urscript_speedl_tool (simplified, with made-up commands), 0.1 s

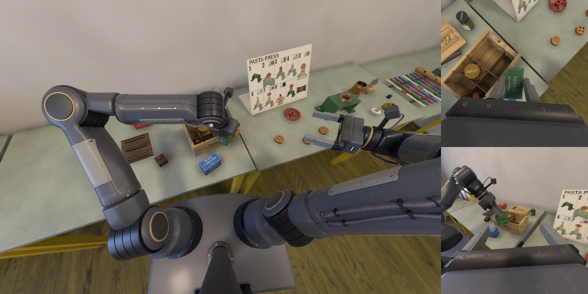R 299 376 300, -84 21 49, 52 6 85, 110. L 27 469 358, 24 89 39, 86 0 -51, 39. Base. Camera 649, 0 86 51, 100 0 0

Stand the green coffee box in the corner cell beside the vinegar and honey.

right: speedl(in_tool([0.000, 0.000, 0.000, 0.00, 0.00, 0.00]), a=5)
right: rq_move(0)
left: speedl(in_tool([0.025, -0.203, -0.031, 0.49, -0.01, -0.98]), a=5)
left: rq_move(170)
set_base([0.000, 0.000, 0.00])
